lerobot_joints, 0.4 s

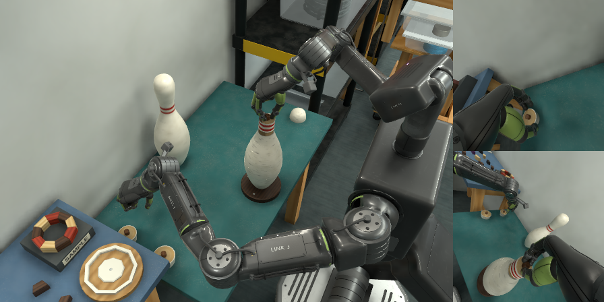R joints 100 30 -60 119 -98 99 -119, 388 -39 331, -1 0 -100, 90 44 -1, 7, tips 15 36 124, 24 58 125, 6 59 125, -10 43 56, -22 42 51. L joints 80 39 -77 76 50 -74 58, 650 274 120, 0 0 -100, -94 -34 0, 34, tips 15 -22 124, 24 -71 125, 6 -71 125, -10 -40 66, -21 -39 59. Torso joints 278. Base. Camera 78 777 1128, 32 -59 -74, -88 -47 -1
{"right_j1.pos": 100.3, "right_j2.pos": 29.7, "right_j3.pos": -60.3, "right_j4.pos": 119.2, "right_j5.pos": -98.3, "right_j6.pos": 99.5, "right_j7.pos": -118.6, "right_grip.pos": 8, "right_thumb_x.pos": 15.4, "right_thumb_y.pos": 36.1, "right_thumb_z.pos": 124.5, "right_index_x.pos": 24.0, "right_index_y.pos": 57.7, "right_index_z.pos": 125.1, "right_middle_x.pos": 6.0, "right_middle_y.pos": 59.1, "right_middle_z.pos": 124.7, "right_ring_x.pos": -10.3, "right_ring_y.pos": 42.6, "right_ring_z.pos": 56.0, "right_little_x.pos": -21.8, "right_little_y.pos": 41.7, "right_little_z.pos": 50.7, "left_j1.pos": 80.2, "left_j2.pos": 39.2, "left_j3.pos": -77.0, "left_j4.pos": 75.8, "left_j5.pos": 50.0, "left_j6.pos": -73.9, "left_j7.pos": 58.3, "left_grip.pos": 36, "left_thumb_x.pos": 14.7, "left_thumb_y.pos": -22.0, "left_thumb_z.pos": 124.3, "left_index_x.pos": 23.9, "left_index_y.pos": -71.0, "left_index_z.pos": 125.2, "left_middle_x.pos": 6.5, "left_middle_y.pos": -71.4, "left_middle_z.pos": 125.1, "left_ring_x.pos": -10.2, "left_ring_y.pos": -39.9, "left_ring_z.pos": 65.9, "left_little_x.pos": -21.1, "left_little_y.pos": -39.3, "left_little_z.pos": 59.4, "t1.pos": 278.5, "forward.pos": 0.0, "left.pos": 0.0, "turn_left.pos": 0.0}

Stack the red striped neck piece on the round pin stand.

{"right_j1.pos": 99.9, "right_j2.pos": 29.8, "right_j3.pos": -60.5, "right_j4.pos": 119.7, "right_j5.pos": -98.6, "right_j6.pos": 99.2, "right_j7.pos": -118.4, "right_grip.pos": 0, "right_thumb_x.pos": 17.0, "right_thumb_y.pos": 47.8, "right_thumb_z.pos": 121.0, "right_index_x.pos": 22.7, "right_index_y.pos": 51.3, "right_index_z.pos": 123.0, "right_middle_x.pos": 6.3, "right_middle_y.pos": 53.7, "right_middle_z.pos": 122.2, "right_ring_x.pos": -10.4, "right_ring_y.pos": 43.3, "right_ring_z.pos": 56.0, "right_little_x.pos": -21.1, "right_little_y.pos": 40.9, "right_little_z.pos": 51.4, "left_j1.pos": 80.2, "left_j2.pos": 39.2, "left_j3.pos": -77.0, "left_j4.pos": 75.8, "left_j5.pos": 50.0, "left_j6.pos": -73.9, "left_j7.pos": 58.3, "left_grip.pos": 36, "left_thumb_x.pos": 14.6, "left_thumb_y.pos": -22.2, "left_thumb_z.pos": 124.3, "left_index_x.pos": 23.9, "left_index_y.pos": -71.4, "left_index_z.pos": 125.1, "left_middle_x.pos": 6.4, "left_middle_y.pos": -71.6, "left_middle_z.pos": 125.2, "left_ring_x.pos": -10.3, "left_ring_y.pos": -40.3, "left_ring_z.pos": 65.2, "left_little_x.pos": -20.8, "left_little_y.pos": -39.3, "left_little_z.pos": 59.2, "t1.pos": 278.5, "forward.pos": 0.0, "left.pos": -0.1, "turn_left.pos": 0.0}
